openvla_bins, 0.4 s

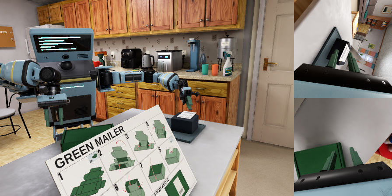R -395 107 866, 13 98 -11, -96 10 -28, 42. L 262 49 1227, 8 64 -76, -1 -76 -64, 30. Base. Camera 469, -3 -97 -25

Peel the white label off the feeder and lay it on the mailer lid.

128 128 128 128 128 128 98 114 140 102 128 130 128 70 128 128 128
